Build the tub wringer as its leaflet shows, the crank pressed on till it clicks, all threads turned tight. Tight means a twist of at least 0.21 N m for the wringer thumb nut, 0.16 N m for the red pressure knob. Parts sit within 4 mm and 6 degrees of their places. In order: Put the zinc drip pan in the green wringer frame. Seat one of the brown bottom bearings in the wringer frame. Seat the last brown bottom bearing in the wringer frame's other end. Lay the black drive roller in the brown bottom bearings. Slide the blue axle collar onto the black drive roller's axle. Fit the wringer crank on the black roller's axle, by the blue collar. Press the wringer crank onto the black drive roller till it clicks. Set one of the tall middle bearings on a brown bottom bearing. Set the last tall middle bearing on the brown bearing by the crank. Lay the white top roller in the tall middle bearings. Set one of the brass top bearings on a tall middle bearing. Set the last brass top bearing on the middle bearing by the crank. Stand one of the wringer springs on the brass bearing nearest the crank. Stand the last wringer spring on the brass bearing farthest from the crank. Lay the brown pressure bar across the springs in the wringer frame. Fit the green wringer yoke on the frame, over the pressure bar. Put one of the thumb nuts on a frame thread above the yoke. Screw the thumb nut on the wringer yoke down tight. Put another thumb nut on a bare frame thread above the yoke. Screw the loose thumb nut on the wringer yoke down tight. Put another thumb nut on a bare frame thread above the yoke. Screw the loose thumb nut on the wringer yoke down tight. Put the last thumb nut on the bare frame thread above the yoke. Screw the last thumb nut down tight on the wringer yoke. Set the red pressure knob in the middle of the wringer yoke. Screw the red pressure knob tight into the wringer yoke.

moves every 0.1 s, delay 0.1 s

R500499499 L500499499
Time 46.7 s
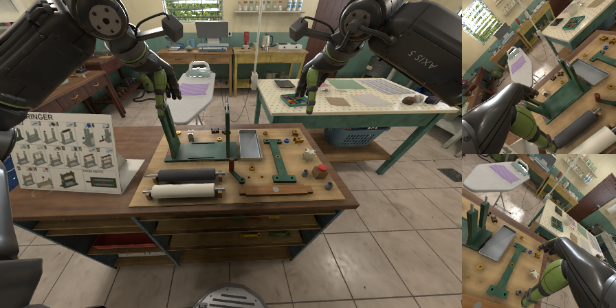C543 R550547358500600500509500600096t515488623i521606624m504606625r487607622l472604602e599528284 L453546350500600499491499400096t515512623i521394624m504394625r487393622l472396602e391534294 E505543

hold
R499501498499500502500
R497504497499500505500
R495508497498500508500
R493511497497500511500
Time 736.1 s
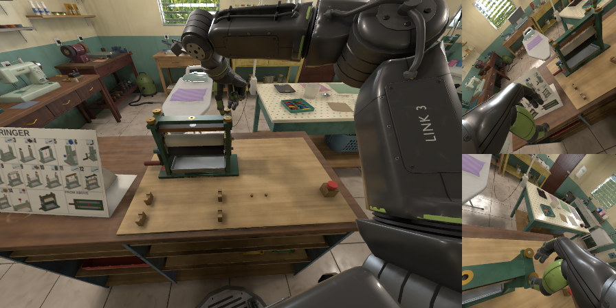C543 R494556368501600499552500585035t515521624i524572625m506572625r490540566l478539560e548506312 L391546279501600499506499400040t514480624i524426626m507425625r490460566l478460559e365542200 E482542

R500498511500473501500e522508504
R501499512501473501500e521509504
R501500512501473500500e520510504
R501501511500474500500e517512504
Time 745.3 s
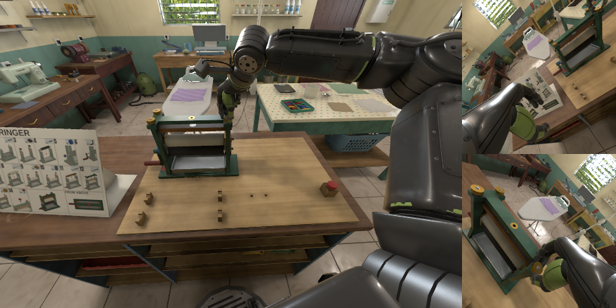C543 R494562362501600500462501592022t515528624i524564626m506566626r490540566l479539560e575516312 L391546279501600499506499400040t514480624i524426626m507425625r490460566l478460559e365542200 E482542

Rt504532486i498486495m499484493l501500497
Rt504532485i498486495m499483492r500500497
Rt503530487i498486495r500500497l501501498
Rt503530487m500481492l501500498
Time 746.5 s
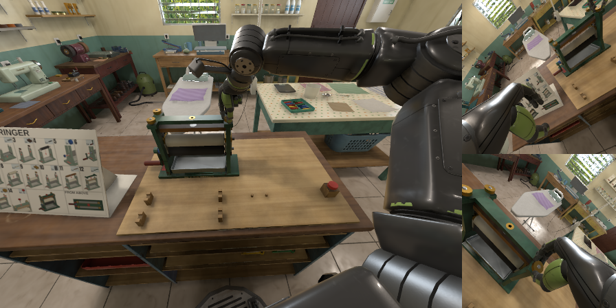C543 R494562360500600499479501598018t513533623i524564625m506569626r490541557l478541552e574514311 L391546279501600499506499400040t514480624i524426626m507425625r490460566l478460559e365542200 E482542

R503500495500536499500t507525490i497486495m499479491r500501499e467483500
R504499496499523499500t509526489i497485495m499477490r500502499e477490500
R505499496499510499500t512526489i496484494m499475489
Rt514525490i496485495
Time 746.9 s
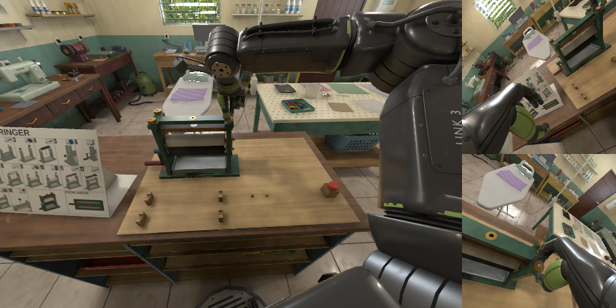C543 R494562360500600500518500598015t508535622i526562624m506570626r490543556l478542551e564508311 L392546278501600499506499400040t514480624i524426626m507425625r490460566l478460559e366542199 E482542

hold
R505499495499503500500t515523491i495487495m497478491
R504499496499512500500t515522491m497480492
R504499496499520499500t516521492i495487495
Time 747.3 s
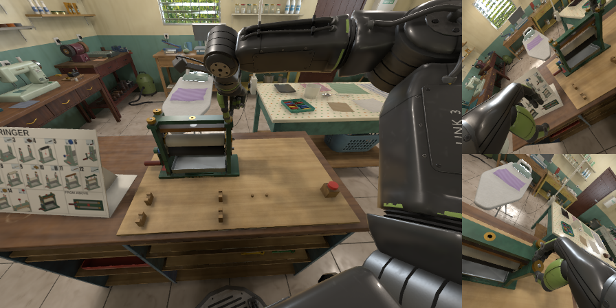C543 R494562360500600500521500598016t509535622i526563625m507570626r490543556l478542551e564508311 L392546278501600499506499400040t514480624i524426626m507425625r490460566l478460559e366542199 E482542

R505499496499516499500t515520493m499477491
Rt504516494m499475490
Rt494514494i497491497m500480493
R508499492t493511495
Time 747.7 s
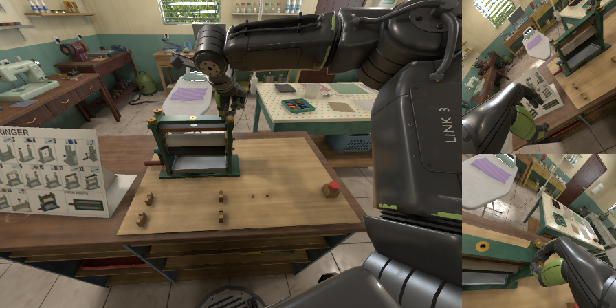C543 R494562360500600500537500593003t526545620i524559624m505568626r490543556l478542551e559507311 L392546278501600499506499400040t514480624i524426626m507425625r490460566l478460559e366542199 E482542

R508499492499502499500t495508497i498494498m500486495
Rt498502499i499497499m499494498
Rt500498500i500500499m499499499
R508500494t500496500i500502499m499501499
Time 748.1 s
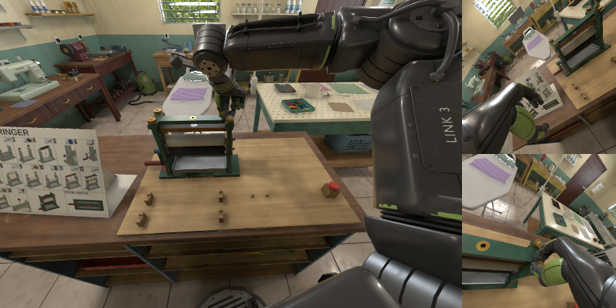C543 R494561360500600500537500593005t526546620i525561625m506572627r490543556l478542551e559507311 L392546278501600499506499400040t514480624i524426626m507425625r490460566l478460559e366542199 E482542

Rt500493501i499502499m499502499
Rt494477504i499511500m500507498r500498504l500498504
Rt492476504i498512500m501506498r500499503l500499503
Rt492482503i497513500m501505498r500498507l501498506
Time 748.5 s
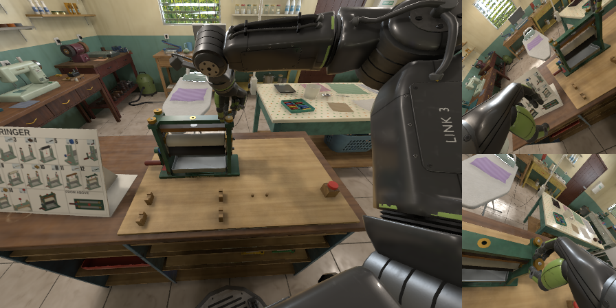C543 R494561360501600499537500593029t523531622i527572625m505578626r490542558l478540553e559507312 L392546279501600499506499400040t514480624i524426626m507425625r490460566l478460559e366542200 E482542

Rt494492501i496508500m501498499r500499504
Ri498500500m500496500r500500504l500500503
Rt498498500i499497500r500500502l500500502
Rm500498500r500500502
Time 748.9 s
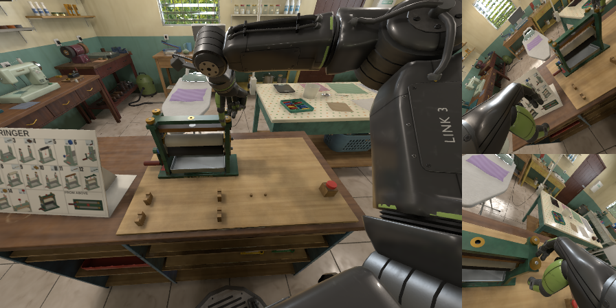C543 R494562360501600499538501592045t516519624i523579625m506578625r490541563l478539558e557507312 L391546279501600499506499400040t514480624i524426626m507425625r490460566l478460559e365542201 E482542

Ri501498500m500499500
Rr500500502l501500501
Rr500499501
R502498499
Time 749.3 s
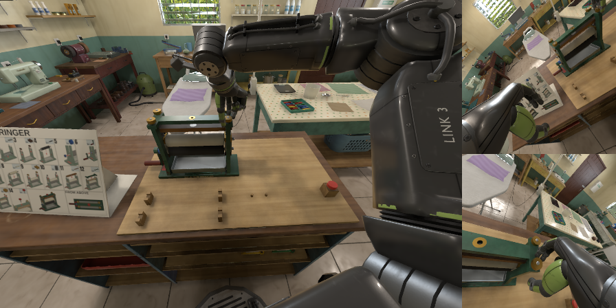C543 R494562360501600499538501592044t516518624i524577625m506577625r490541565l479539559e557507312 L391546279501600499506499400040t514480624i524426626m507425625r490460566l478460559e365542201 E482542

R501491499
R501483500
R501479499
R501480499
